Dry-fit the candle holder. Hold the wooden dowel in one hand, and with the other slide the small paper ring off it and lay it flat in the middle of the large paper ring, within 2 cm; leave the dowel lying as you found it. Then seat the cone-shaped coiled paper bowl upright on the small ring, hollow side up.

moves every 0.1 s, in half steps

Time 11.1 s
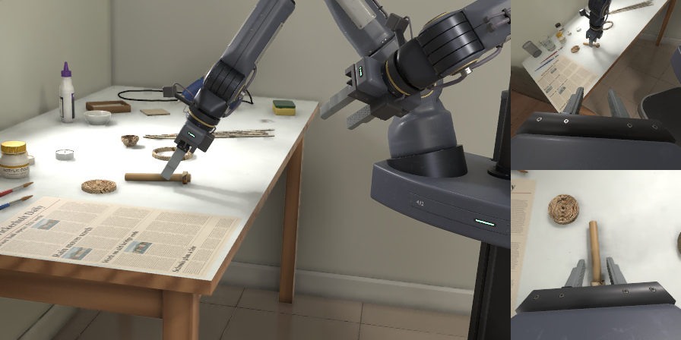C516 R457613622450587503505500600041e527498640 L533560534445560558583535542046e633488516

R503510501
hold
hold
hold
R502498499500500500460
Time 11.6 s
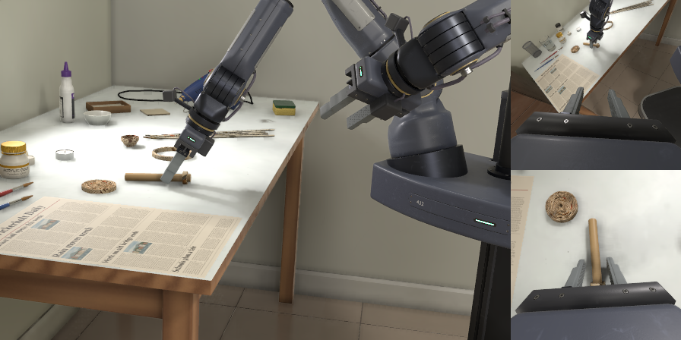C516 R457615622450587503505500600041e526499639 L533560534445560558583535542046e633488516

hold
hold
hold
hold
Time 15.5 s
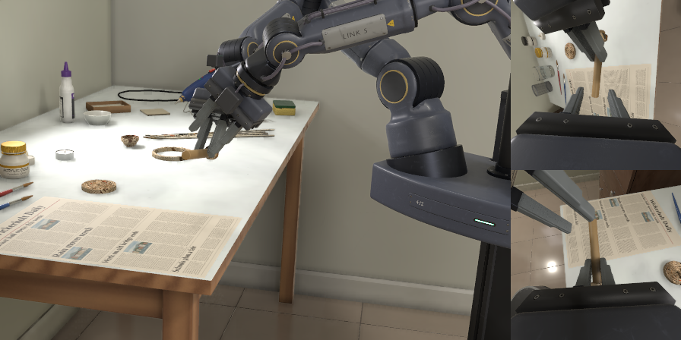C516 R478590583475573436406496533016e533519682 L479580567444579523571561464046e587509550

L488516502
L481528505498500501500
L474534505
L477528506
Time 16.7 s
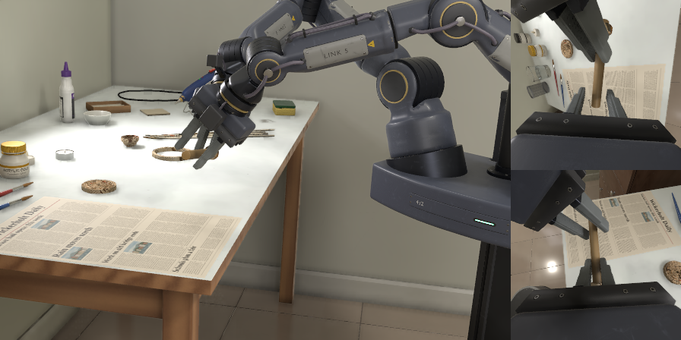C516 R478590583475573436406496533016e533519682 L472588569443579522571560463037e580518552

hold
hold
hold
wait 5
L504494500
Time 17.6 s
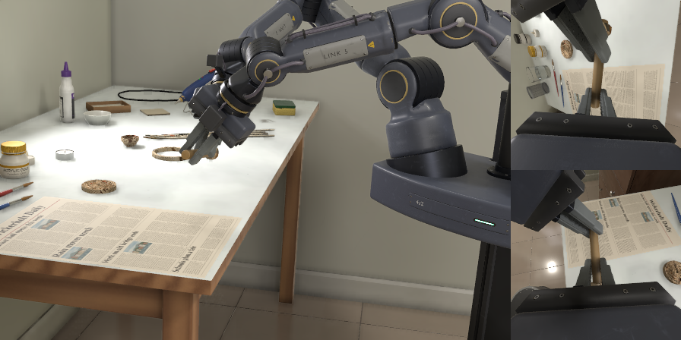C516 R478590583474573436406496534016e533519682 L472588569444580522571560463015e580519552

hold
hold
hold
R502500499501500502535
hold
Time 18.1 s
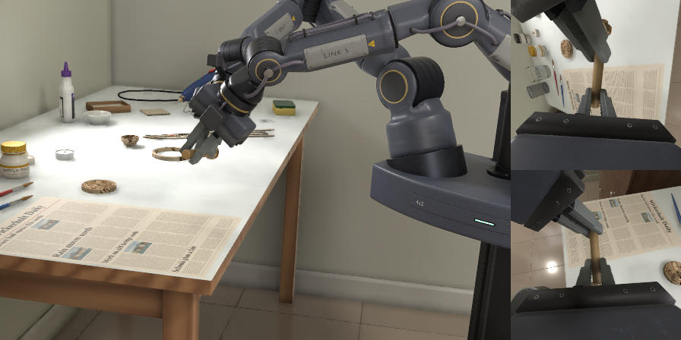C516 R478590583474572436406496533016e533519682 L472588569443580522571560463015e580518552

hold
hold
hold
hold
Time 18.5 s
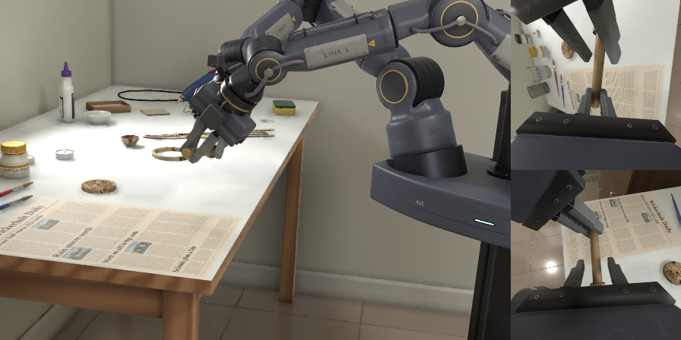C516 R478590583474572436406496533051e533519682 L472588569443579522571561463015e581518552

R503498501
hold
R503496501
R504488505
R506476511
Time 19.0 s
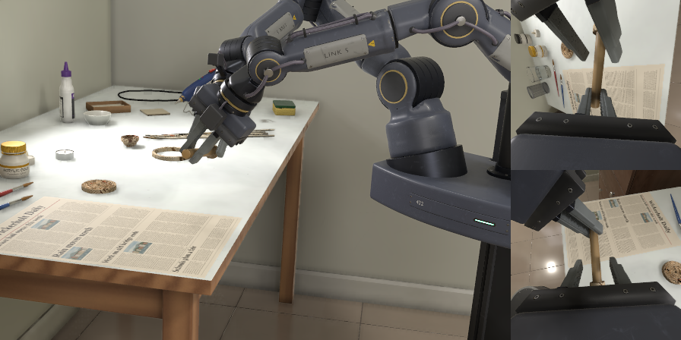C516 R478589583474572436406496533051e533519683 L472588569443580522571560463015e581518552

R512454521 L503498501503498501500
R513438529499500498500 L504498505506496500500
R509436537494506489500e540498528 L505498509513494495500
R500444540489512481500 L507500512519490493500
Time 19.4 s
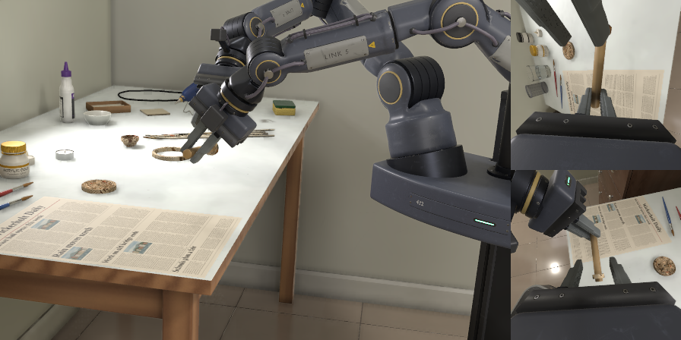C516 R480577591476572435407501536051e541517688 L472588570444579525573561470015e580518552

R491460538485516476500 L506502517524488491500
R485472535482518475500e506546532 L506500521528486490500
R485480533481520473500e499556532 L506502521532484488500
R484482532483520470500e498558530 L506500521532484488500
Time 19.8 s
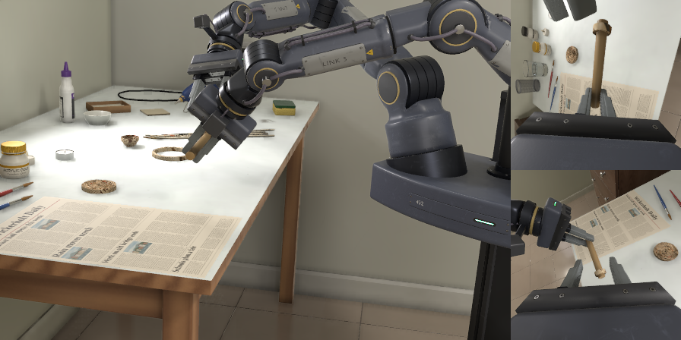C516 R477572598480568429415524547051e544525694 L473589574447577535580559491015e579520550

R484480532483520470500e498552522 L508500521532484488500
R484480532483520472500e499550520 L506500523530484489500
R484480532484520474500e501548519 L506500523531484491500
R484480532481520473500e497550516 L506500521533484490500
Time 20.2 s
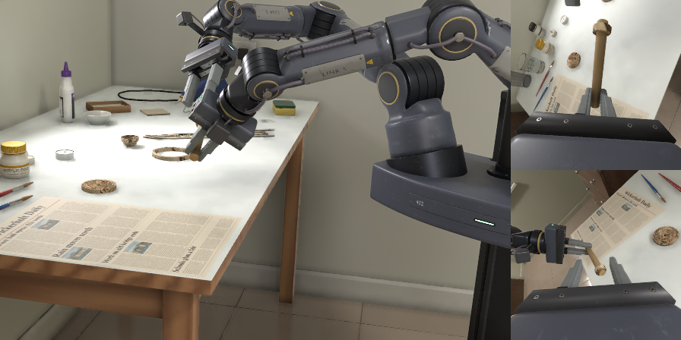C516 R473568605483562424429546554051e544535698 L474589579448572546584552513015e579522547

R484480532481520473500e499548513 L505500519532484488500
R482480532483520472500e498550511 L506500521532484488500
R482482532483518472500e496546508 L506500521530484489500
R485482529484518474500e496540506 L506498521528484490500
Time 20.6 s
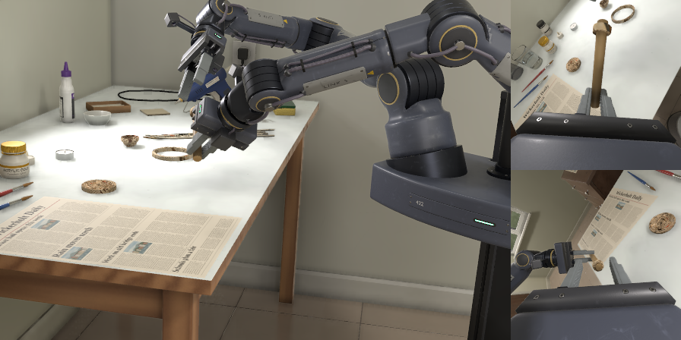C516 R469564612484555418449566555051e543545701 L474590584448565556586539534015e578524544

R490494514485516478500 L505498519526486490500
R497506497489512483500 L505498513523488494500
R503514484494508489500 L505500509516492496500
R506514481 L503498507509496497500
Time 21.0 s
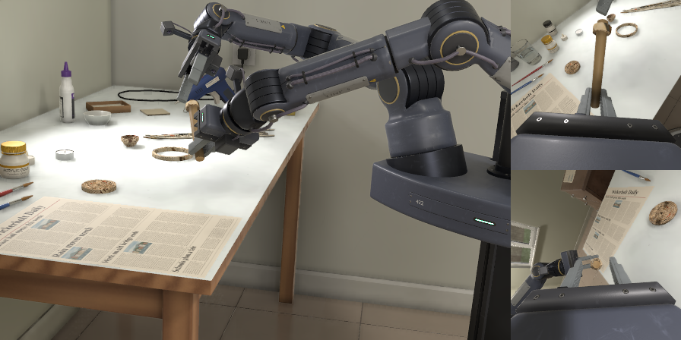C516 R468565611483552416461574554051e543549701 L475590586447560560584530545015e578525541

R506510487
L503500501502500499500
hold
hold
hold
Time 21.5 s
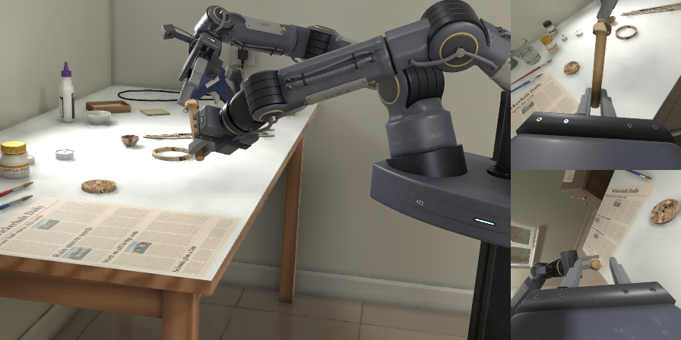C516 R468567610483552416461575554051e543549701 L475590587447559561584528546015e578526541

R504502494500500500492
R506506487
R508514480
R511518477
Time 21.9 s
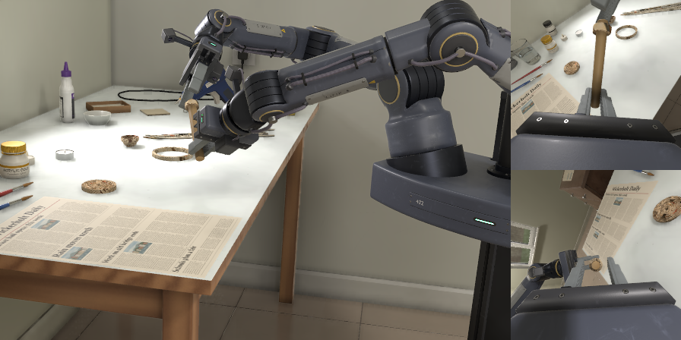C516 R469569607483552416461575554043e542550701 L475590587447559561584528546015e578526541

R509514479
R507510485500502500500
hold
R504500499
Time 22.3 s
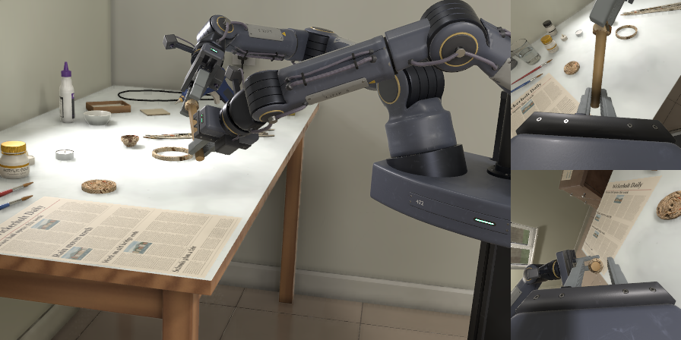C516 R470571604482552416462575554043e542550701 L475590587447559561584528546015e578526541

hold
R503498501501500502460
R502498499501500502460
R502498499500500500460
hold
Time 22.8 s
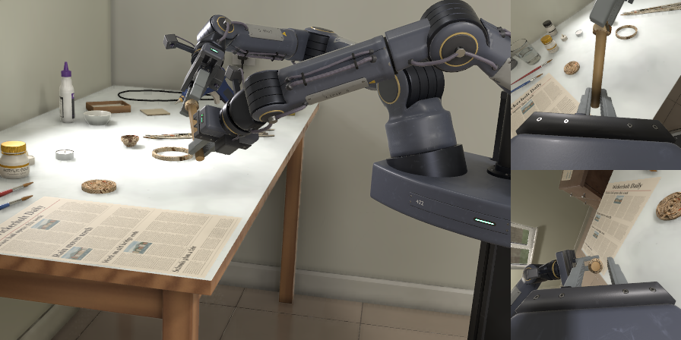C516 R469571604482552416461574554039e542550701 L475590587447559561584528546015e578526541

R503498501498500501462
hold
hold
hold
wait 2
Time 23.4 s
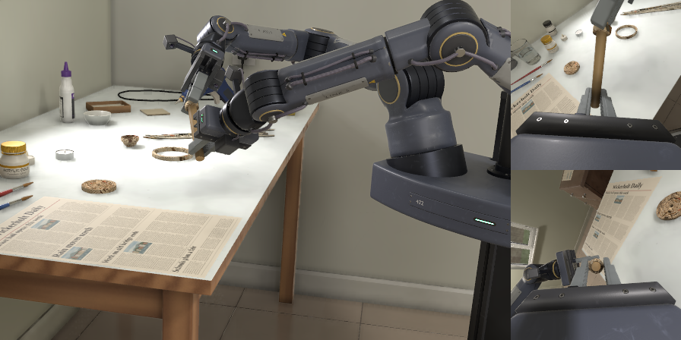C516 R469572604482551416461575554028e542551701 L475590587447559561584528546015e578526541

R500492506504510488500
R499486513506520476500
R498482518507526472500 L503498497500498500500
R497482520506524476500
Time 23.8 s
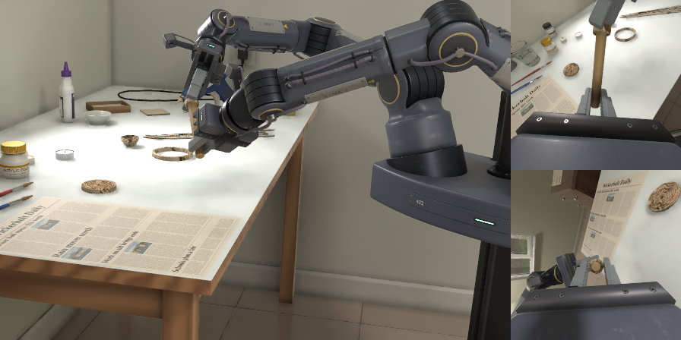C516 R469570606481557420477577560028e543543700 L475588588448558562585527546015e578526541

R496484518502508495500
R497486516497490516500
R497486514493480526500
R499486513492476531500
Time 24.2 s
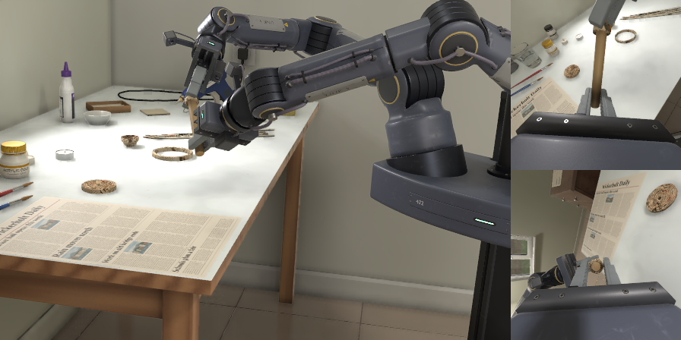C516 R469569606481555419472576558028e543545701 L474588589447557562584528546015e578525541

R499486513492476531500
R499486513493474533500
R499484515493476533500
R499486515491478529500
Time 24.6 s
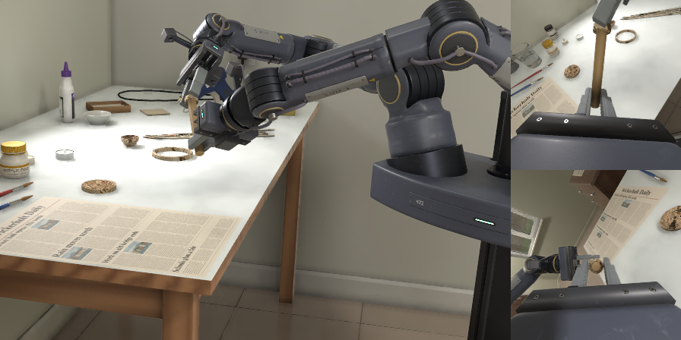C516 R469569607486548414450572548028e541557701 L474588589446557562584528546015e578525541

R497486516497496510500
R495486517502514489500
R495486517506524476500
R496486518507528472500
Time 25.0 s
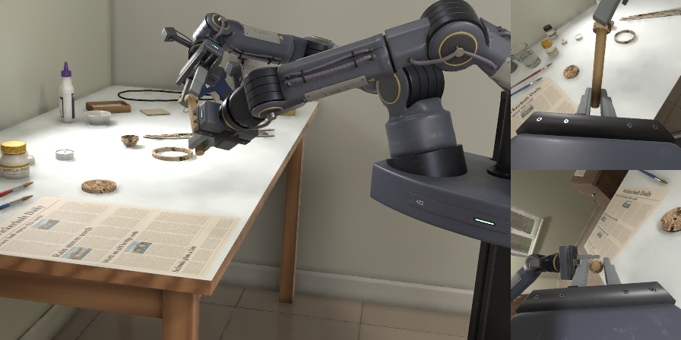C516 R469568607486549414451572549028e541555701 L474588589447557563585528546015e578526541

R496486518507528472500
R496486518509530471500
R495488517509528471500
R495486517506524476500e509460497
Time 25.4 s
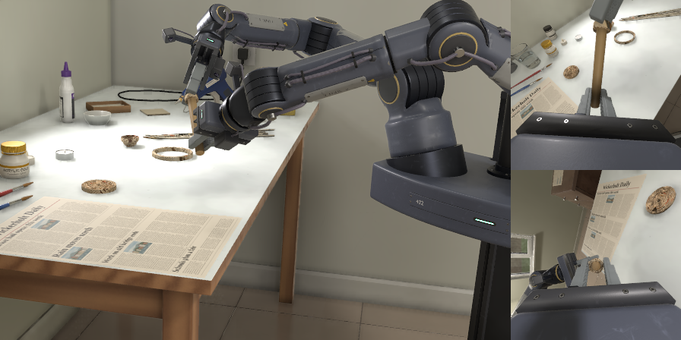C516 R469568608482557420477577560027e543543700 L474588589447557563585528546015e578526541

R495486517500508496500e503508503
R495484517495492517500e502546510
R497484516493480528500
R497484516493476533500
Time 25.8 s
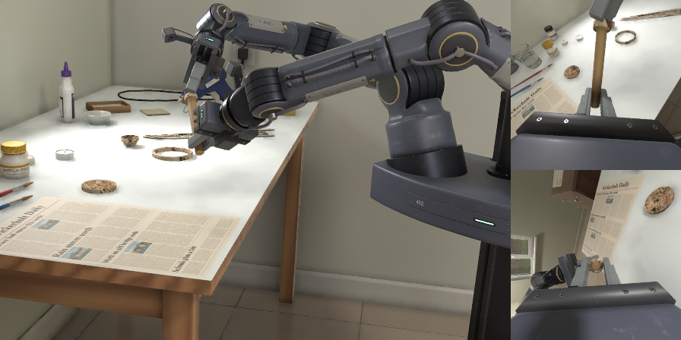C516 R469568608482555418471576558027e542549701 L474587589447557562584528546015e578525541

R497484516492476531500
R497484516492478531500
R498482518491478533500
R498482518492478531500
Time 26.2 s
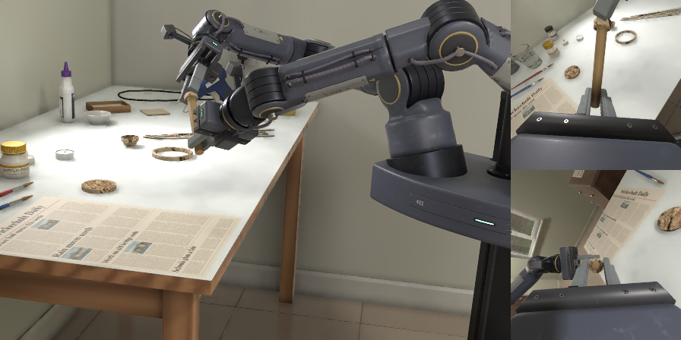C516 R469567609486547413447571547027e541559701 L474587589446557562584529546015e578525541

R496484518497496510500
R496484518502514489500
R496484518506526476500
R494484519507528472500
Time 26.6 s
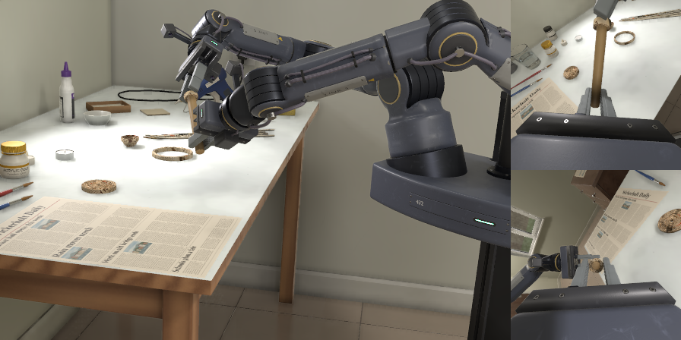C516 R469567609486548413448571547027e541557701 L474587589447557563585528546015e578526541

R494484519507528472500
R495486521506526476500
R502490512502508495500
R503496501497492510500
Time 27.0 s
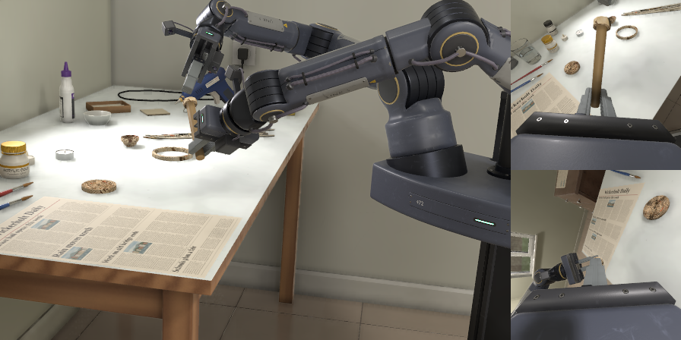C516 R468565612481555419471576558000e544549701 L475589586447559561584528546015e578526541

hold
hold
hold
R503498501500500500540
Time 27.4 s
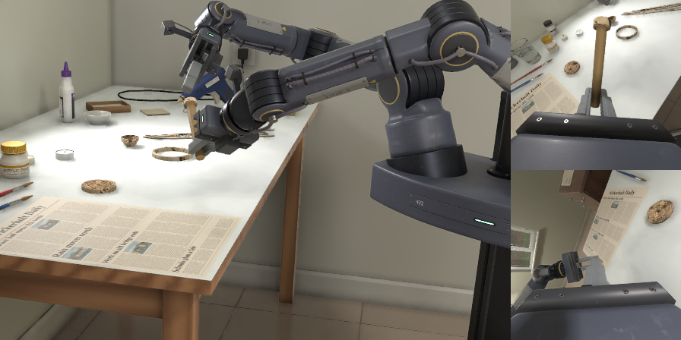C516 R467565612482553417464575555000e543551701 L475590586447559561584528546015e578526541

R503498501500500500540
R502498499500500500540
R504498499500500500540
R502498499500500500530
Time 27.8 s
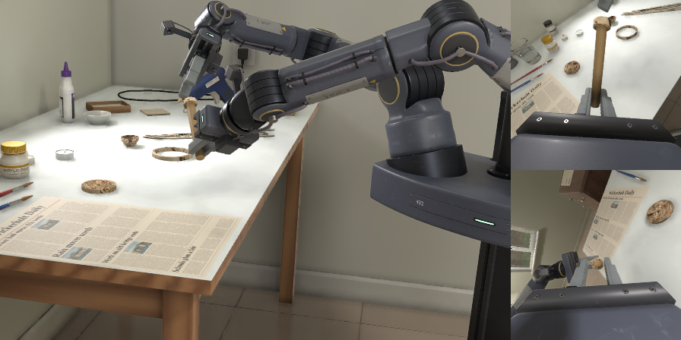C516 R467565612482553417465575555031e543551701 L475590586447559561584528546015e578526541

hold
hold
R504498500
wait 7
R506502493499498503496
R507510485
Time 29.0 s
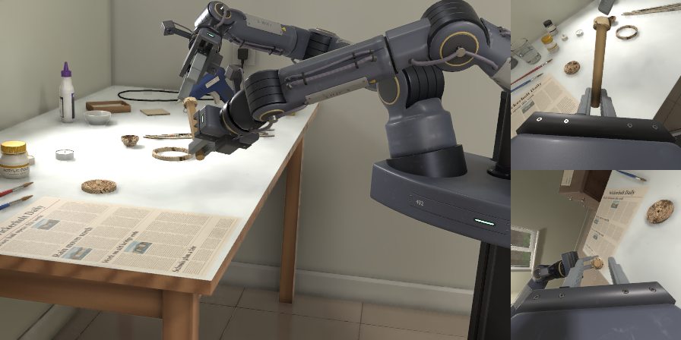C516 R468565612482552417464575555046e543552701 L475590586447559561584528546015e578526541

R506520476498496501500
R507524472496494501500
R506522476497494503500
R506516483
